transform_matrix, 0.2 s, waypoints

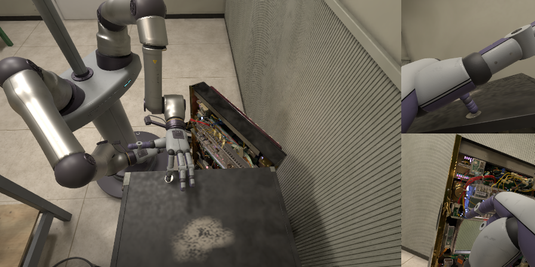R 352 -24 563, 11 70 -71, 68 47 57, 90, tips 27 -35 124, 28 115 137, 5 27 83, -11 24 77. L 564 -227 820, 26 -71 -66, -60 42 -69, 65, tips 136 -22 46, 23 -53 134, 5 -154 124, -21 -149 118. Camera 761 -417 1420, -26 51 -82, 88 47 1
right matrix: -0.726 0.680 0.107 0.352 0.541 0.468 0.699 -0.024 0.425 0.565 -0.707 0.563; gripper: 0.090; thumb: 0.027 -0.035 0.124; index: 0.028 0.115 0.137; middle: 0.005 0.027 0.083; ring: -0.011 0.024 0.077
left matrix: -0.761 -0.595 0.258 0.564 -0.569 0.420 -0.707 -0.227 0.312 -0.685 -0.658 0.820; gripper: 0.065; thumb: 0.136 -0.022 0.046; index: 0.023 -0.053 0.134; middle: 0.005 -0.154 0.124; ring: -0.021 -0.149 0.118

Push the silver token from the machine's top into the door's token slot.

right thumb: 0.027 -0.035 0.125; ring: -0.010 0.024 0.077
left matrix: -0.762 -0.595 0.257 0.560 -0.568 0.422 -0.707 -0.220 0.313 -0.684 -0.659 0.819; thumb: 0.136 -0.022 0.045; index: 0.022 -0.051 0.133; middle: 0.005 -0.153 0.125
